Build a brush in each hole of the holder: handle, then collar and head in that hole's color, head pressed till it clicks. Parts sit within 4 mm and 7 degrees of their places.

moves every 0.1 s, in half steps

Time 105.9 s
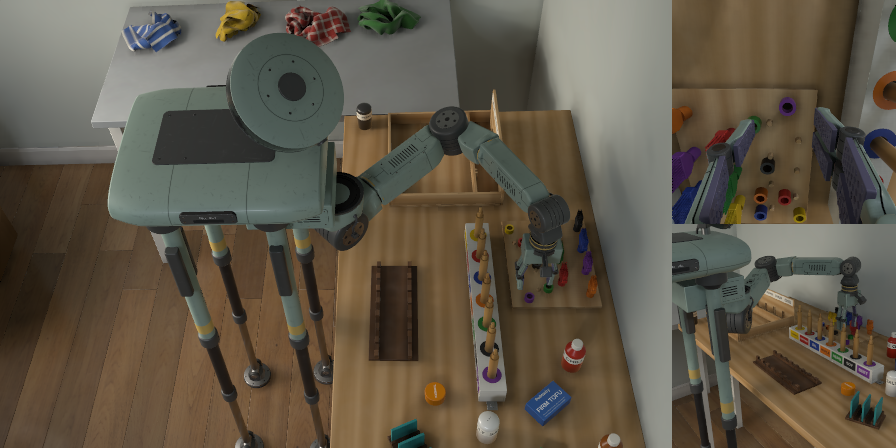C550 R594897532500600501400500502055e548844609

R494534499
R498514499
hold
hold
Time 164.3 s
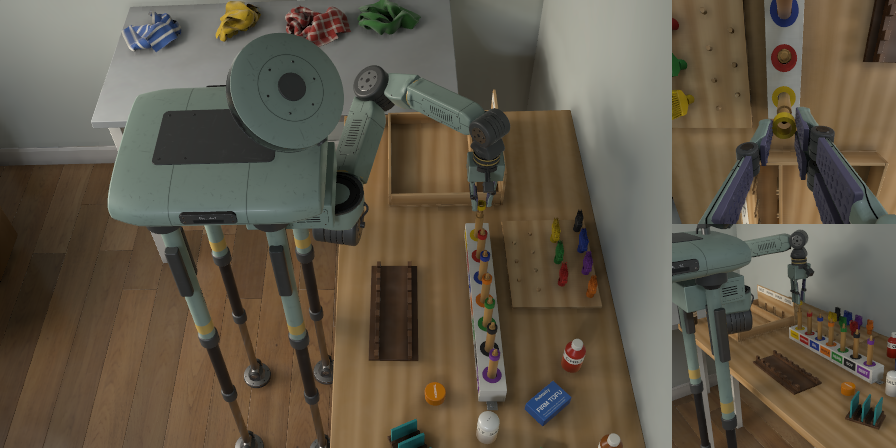C550 R565871576500600500400500502022e503831637

R499508502
R499510502
R500510500
R500510500
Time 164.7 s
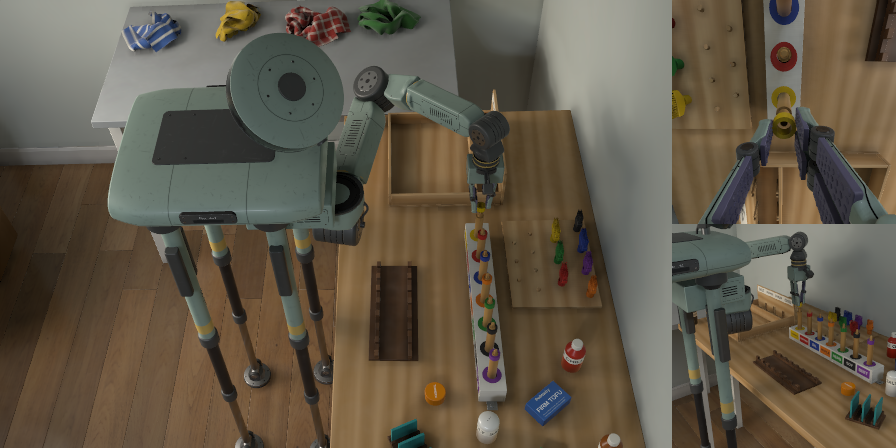C550 R565873576500600500400500502022e502832638

R500510500
R500510500
R500510500
R500510500
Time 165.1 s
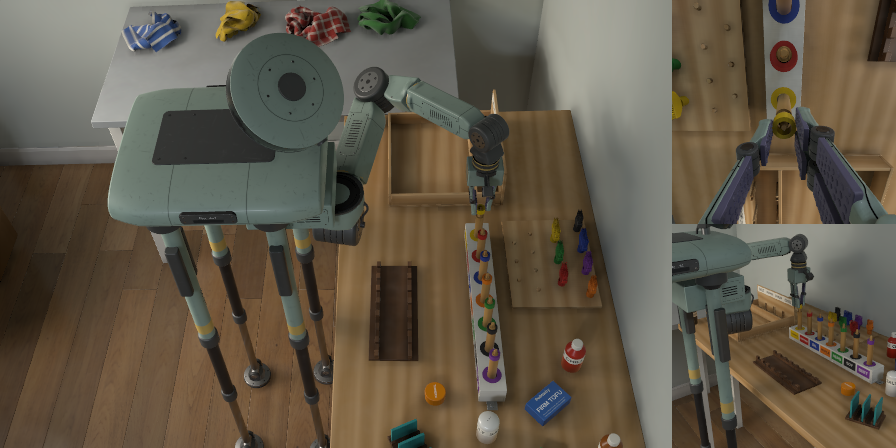C550 R565875576500600500400500502022e503833638

R500510500
R500510500
R500510500
R500510500
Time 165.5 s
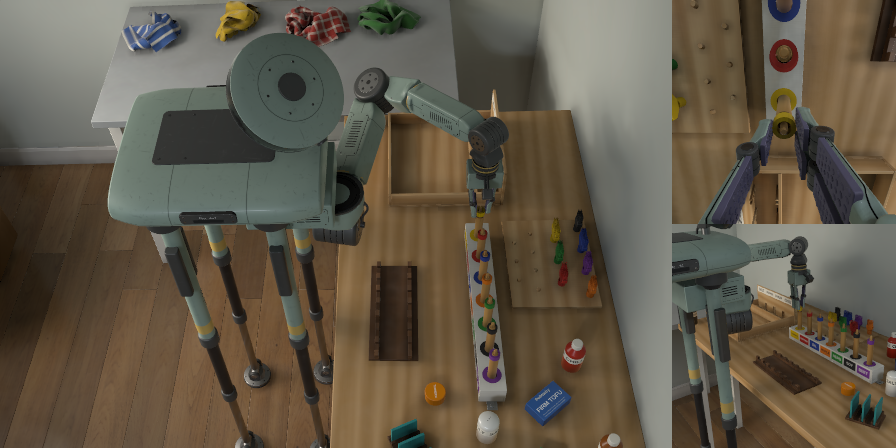C550 R565878576500600500400500502022e503834638

R500510500
R500510500
R500510500
R500508500
R500500500
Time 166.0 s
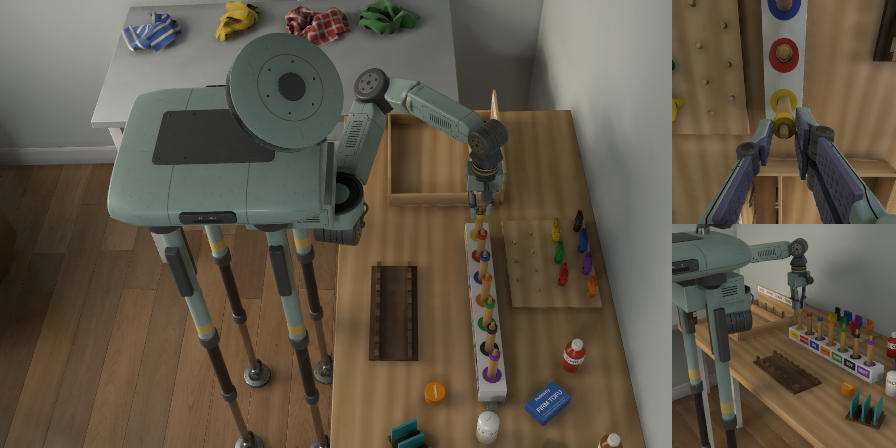C550 R565879576500600500400500502022e503835639

hold
hold
hold
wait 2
R500500500500500500510
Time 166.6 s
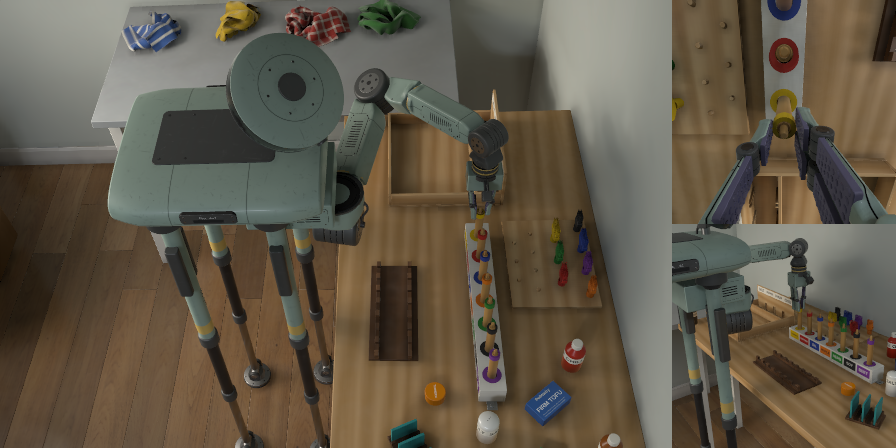C550 R565879576500600500400500502022e503835639

hold
hold
hold
R500496500
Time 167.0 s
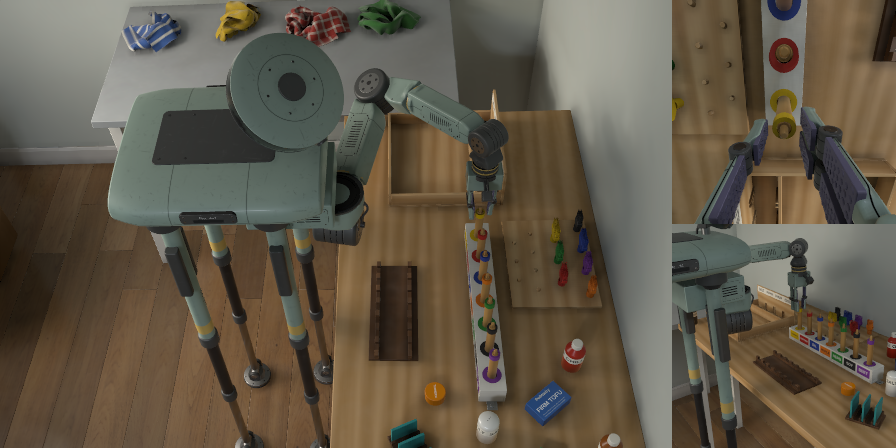C550 R565879576500600500400500502033e503835639

R500488500
R502474501
R506454499
R519446493500500500497
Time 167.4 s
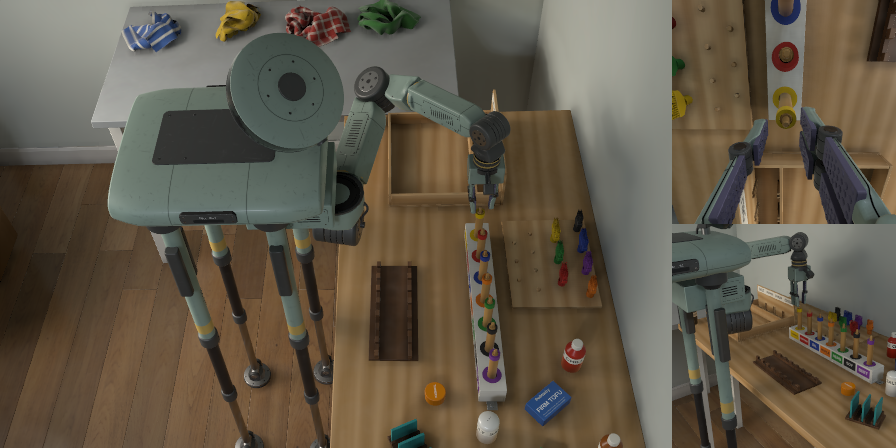C550 R566872576500600500400500502032e503832638

R550462479500502500500
R580484469
R595496464500502500500
R595502464
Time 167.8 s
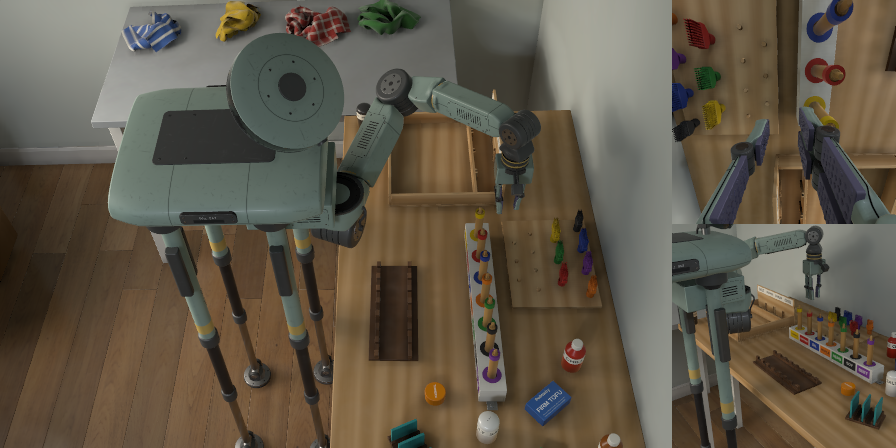C550 R583868569499600500400499503030e517828630

R595508464501502498500
R595516464
R592526465499502497500
R589534466499502497500
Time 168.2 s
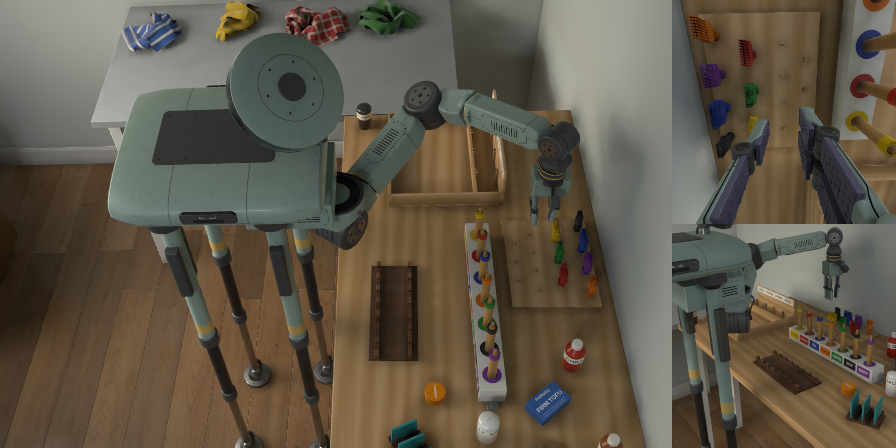C550 R603872562499600500400499505030e533830619

R587542469
R582548470501502498500
R582556470
R576558472499502497500
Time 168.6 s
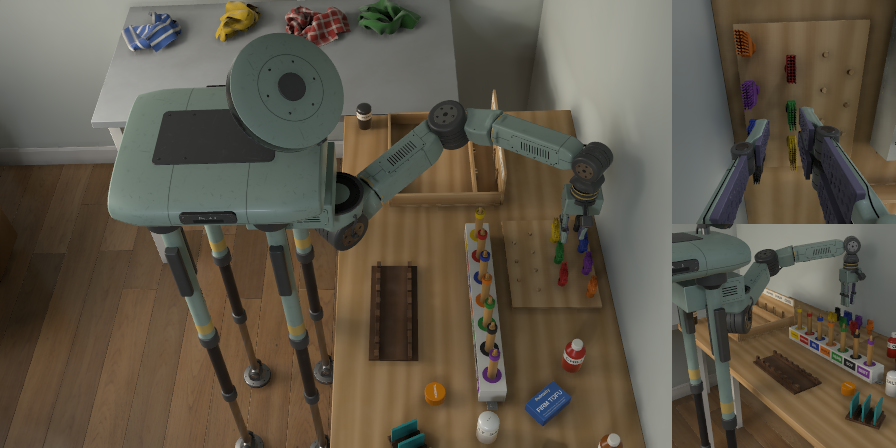C550 R621882555499600500400499506030e547836607

R564552476499502497500
R552542480
R538528488502502497500
R520518494
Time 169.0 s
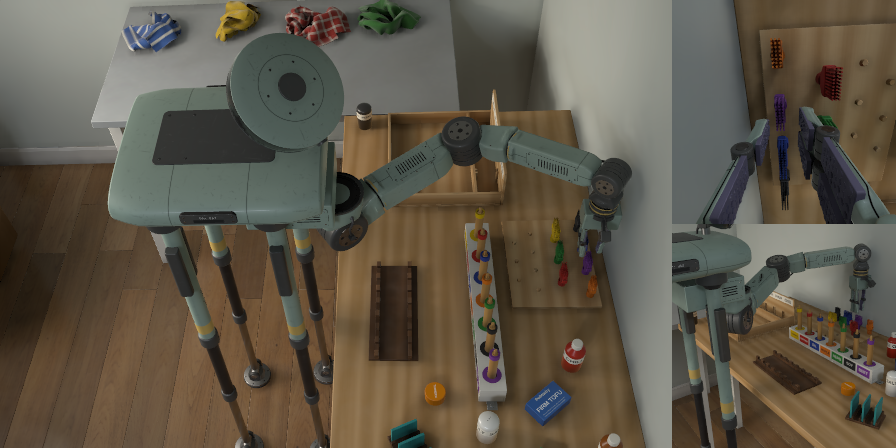C550 R631890551499600500400499508030e554841597

R508508498
hold
hold
R500510500498498499500
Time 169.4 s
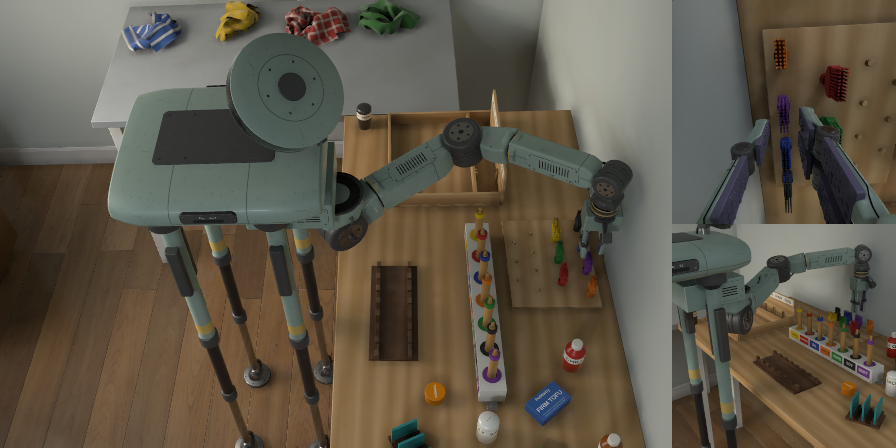C550 R632891551500600500400500507030e555842597

R500522500
R500538500500496500500
R501552498500494500500
R500552500500494500500
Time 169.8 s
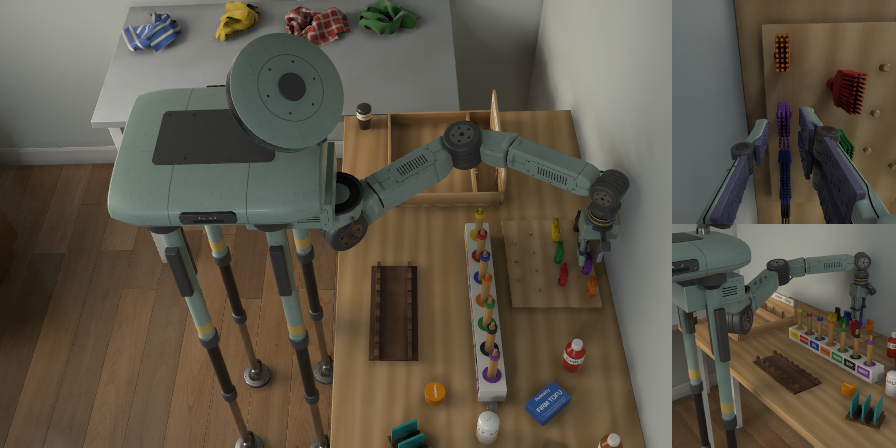C550 R632900551500600500400500504030e555845598

R502540501500496500500
R500528500
R501520498500500500478
R500512500
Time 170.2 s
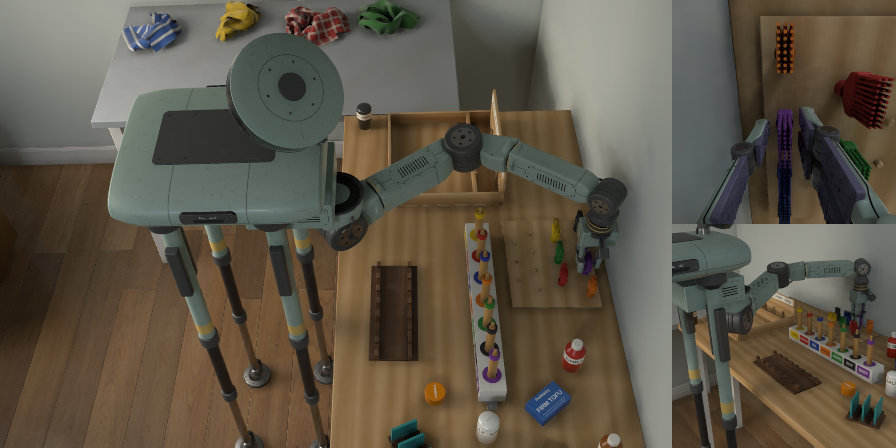C550 R632906551500600500400500503028e555849599

R500506500
hold
hold
hold
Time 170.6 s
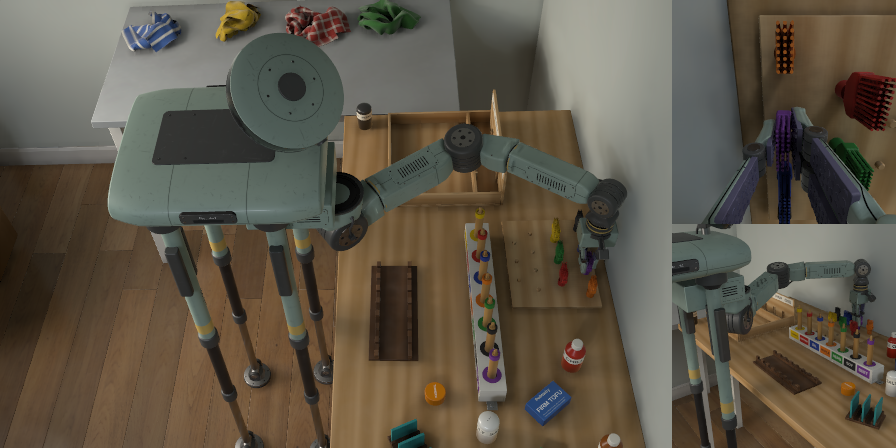C550 R632906551500600500400500503014e555849599

hold
hold
R500490500
R500476500
R500454500
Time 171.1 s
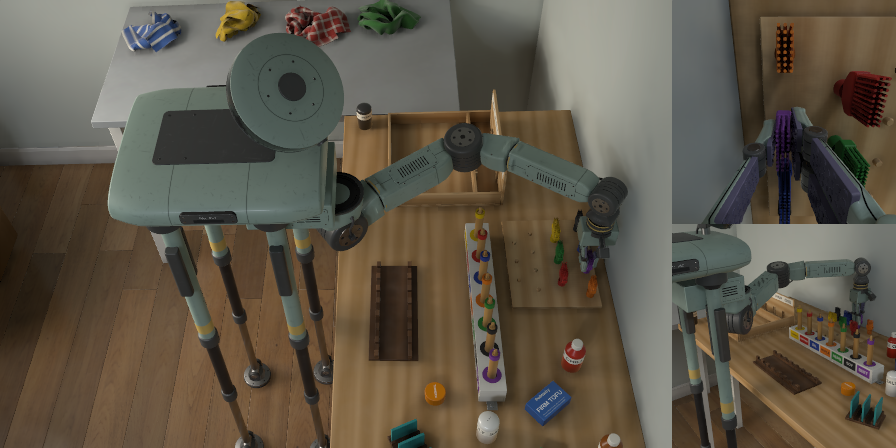C550 R632905551500600500400500503013e555848599

R498436499
R495416497
R494402494
R484402483
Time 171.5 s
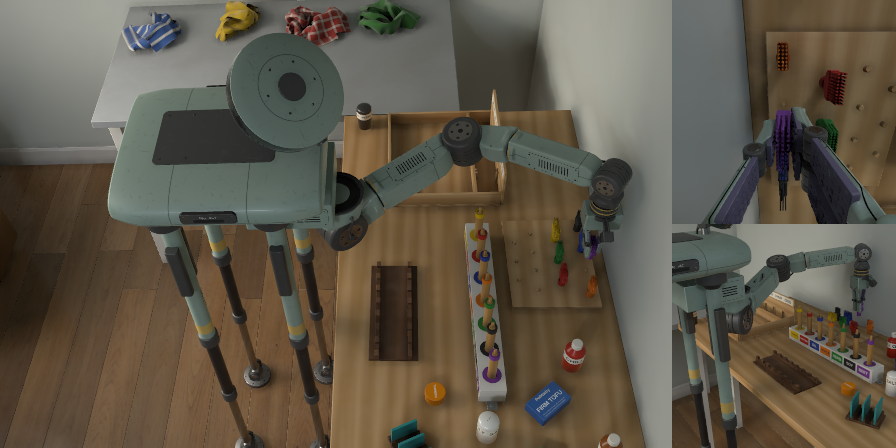C550 R631886550500600500400500503013e554840596

R476408471
R462418455
R450432444
R441454436
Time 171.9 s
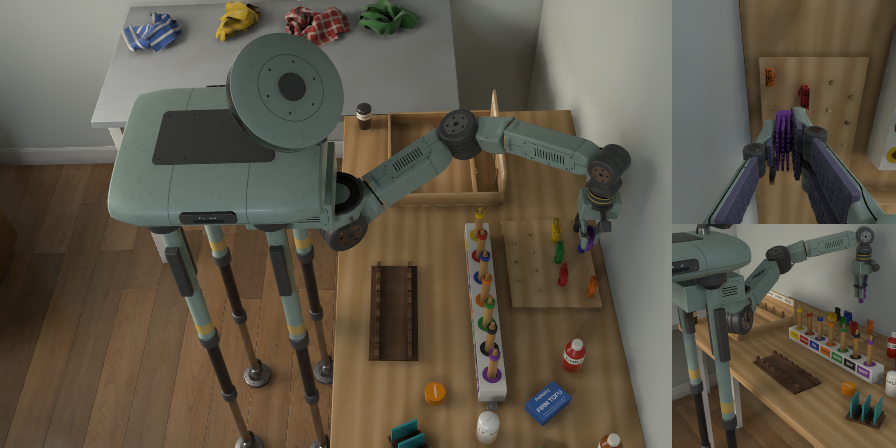C550 R625870543501600500400501503013e552830593

R435470427
R433486426
R430496422
R430500422
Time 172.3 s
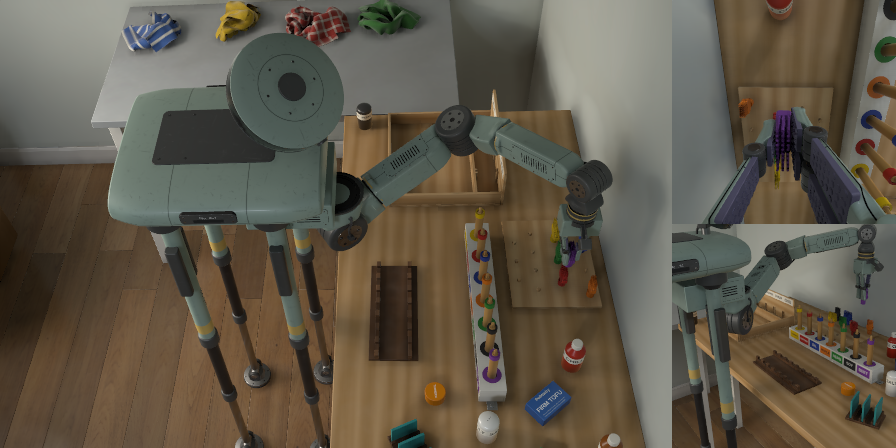C550 R608864525501600501400501503013e551826591

R432500423
R432500420
R432500423e515508472
R432500423e518512467
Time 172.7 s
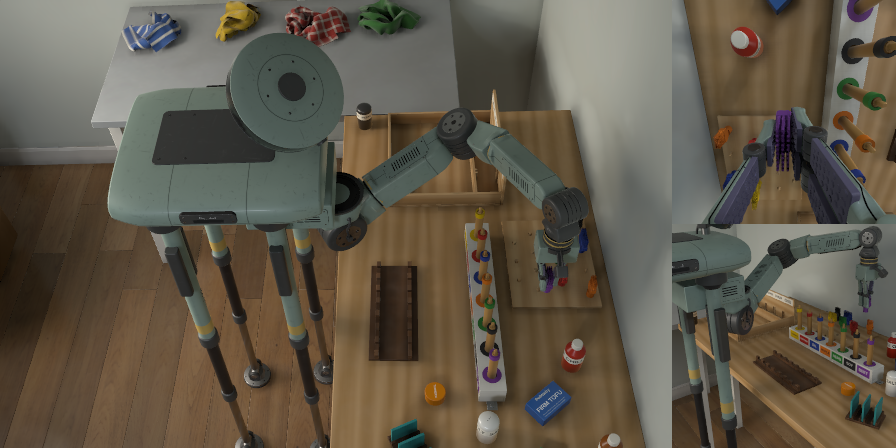C550 R593864508501600501400501503013e552824585

R432502423
R432500423
R430500422e514502450
R430500422e520516444
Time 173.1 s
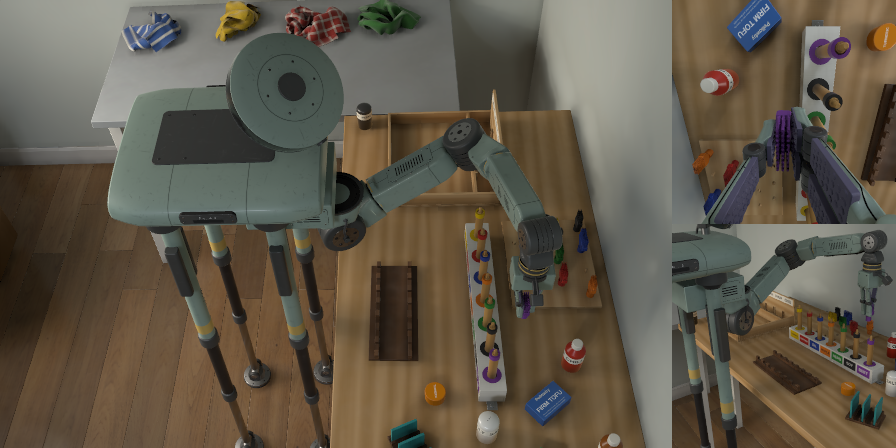C550 R578864491501600500400501503013e555824575

R434500424
R439500432
R448502443
R468508464
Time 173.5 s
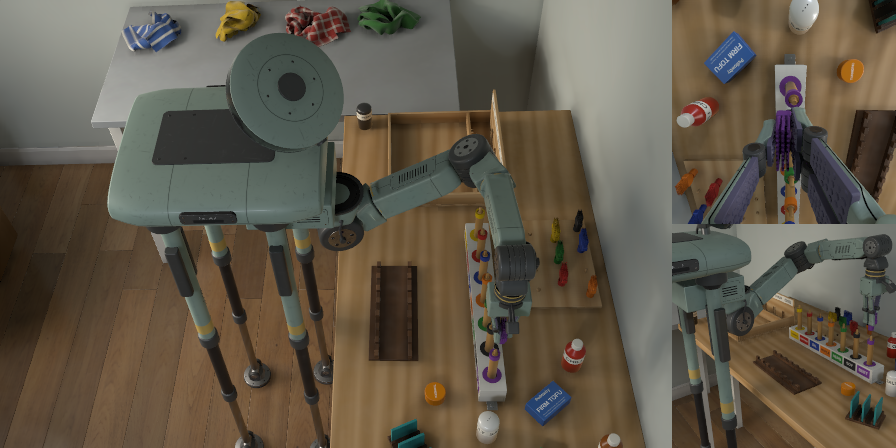C550 R565865476501600501400501503013e557824563

R484514483
R496512495
hold
hold
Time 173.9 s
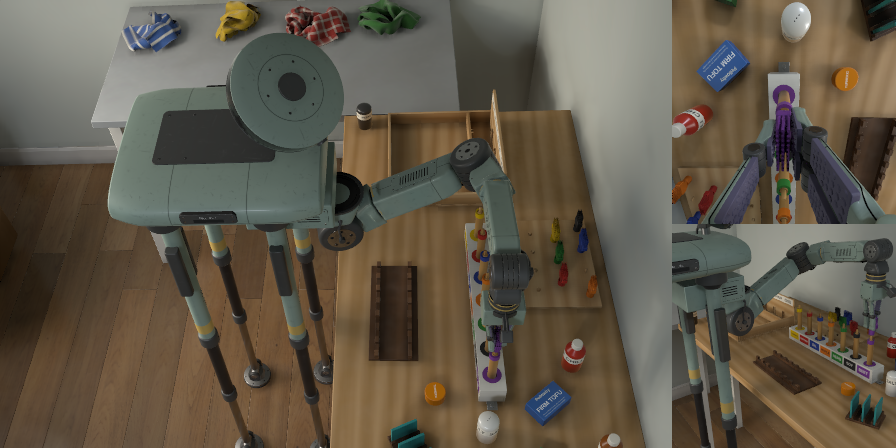C550 R563867474500600500400500503013e557825562

hold
R502500501498498499500
R499504502499498497500
R499508502499500497500
R499510502
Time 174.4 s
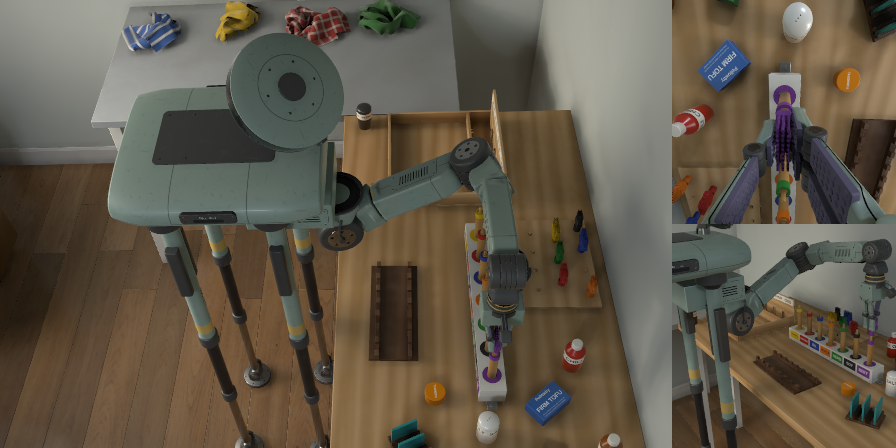C550 R563868474502600500400502502013e557824563

R500510500
R500512500
R500512500
R500512500
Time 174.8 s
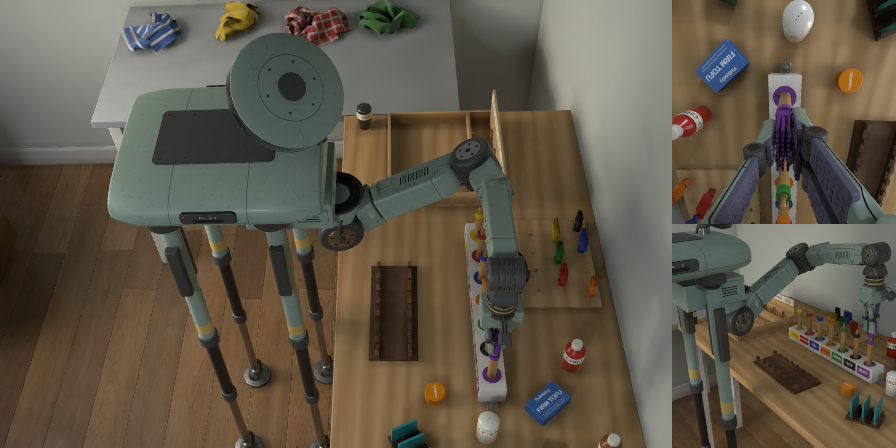C550 R563870474502600499400502502013e558825563

R500512500
R500514500
R502516501
R502518501
